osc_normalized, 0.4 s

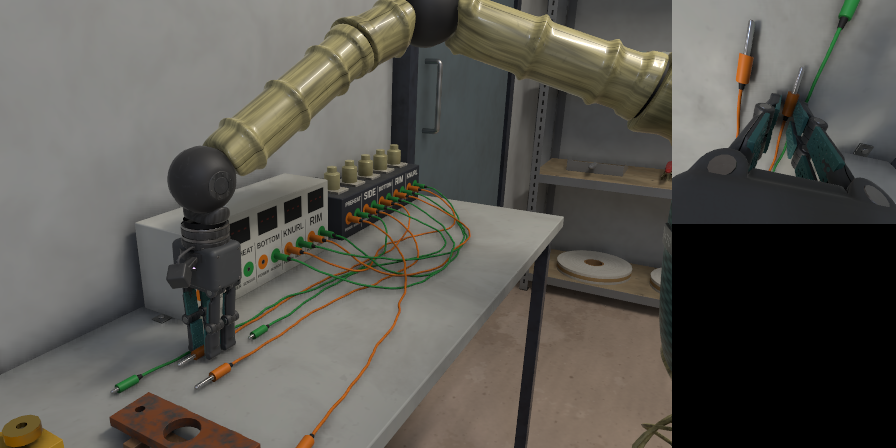R 796 152 22, 2 0 -100, 95 -30 2, 19. Camera 423 799 433, 26 -91 -32, -96 -28 -1

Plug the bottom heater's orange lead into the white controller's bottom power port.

[0.004, 0.000, -0.043, 0.004, 0.009, 0.001, 1.00]
